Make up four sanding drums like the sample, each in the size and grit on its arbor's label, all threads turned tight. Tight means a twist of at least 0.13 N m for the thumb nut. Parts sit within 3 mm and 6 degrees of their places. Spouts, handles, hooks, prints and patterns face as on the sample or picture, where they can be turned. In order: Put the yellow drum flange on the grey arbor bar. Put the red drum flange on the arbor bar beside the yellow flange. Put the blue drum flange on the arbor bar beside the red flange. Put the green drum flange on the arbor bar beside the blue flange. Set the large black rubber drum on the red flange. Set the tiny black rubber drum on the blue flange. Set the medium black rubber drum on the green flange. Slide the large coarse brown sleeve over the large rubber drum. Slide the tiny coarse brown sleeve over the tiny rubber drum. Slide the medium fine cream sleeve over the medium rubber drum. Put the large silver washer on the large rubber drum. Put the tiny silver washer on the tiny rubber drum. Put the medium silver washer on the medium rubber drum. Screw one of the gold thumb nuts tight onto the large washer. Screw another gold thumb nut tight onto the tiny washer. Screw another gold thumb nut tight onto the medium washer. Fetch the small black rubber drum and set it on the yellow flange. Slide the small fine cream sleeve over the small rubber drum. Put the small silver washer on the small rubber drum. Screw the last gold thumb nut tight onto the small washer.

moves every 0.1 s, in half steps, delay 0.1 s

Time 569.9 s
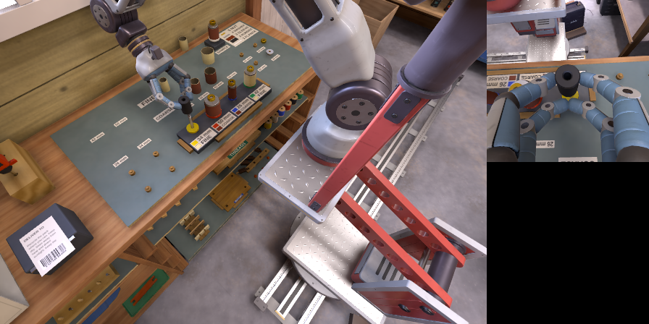C560 R458618368555570453434502425024t518480646i518520646m482506642r482494642e493515373

R501506501497500500500
hold
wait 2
R499500499
R500504497
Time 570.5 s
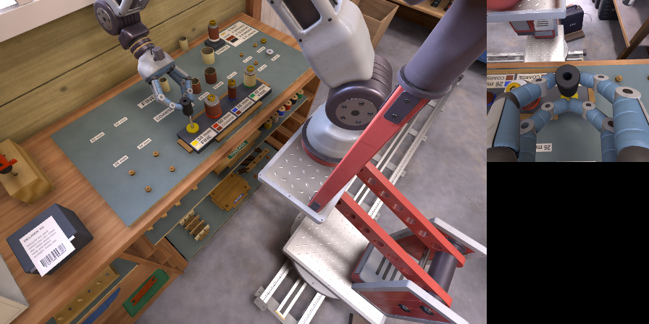C560 R458620368554569452434500425024t518480646i518520646m482506642r482494642e492516374

R500508497
R501510499
R500508500
R500508500
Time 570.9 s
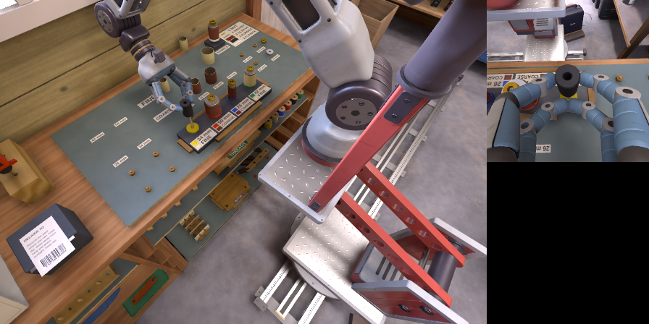C560 R458621368555569452434500425024t518480646i518520646m482506642r482494642e492517374

R500508500
R500508500
R500506500
R500504500
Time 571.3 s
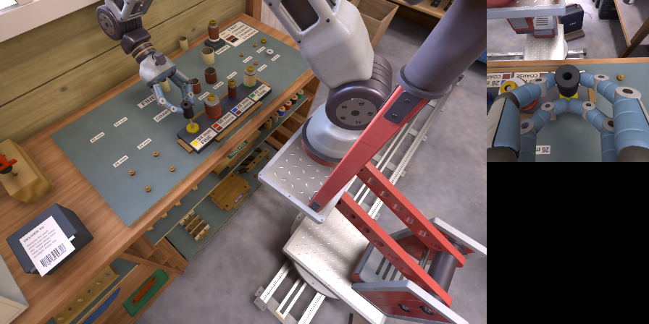C560 R458623368555569452434500425025t518480646i518520646m482506642r482494642e491518374

hold
hold
hold
R500512500
R500524500
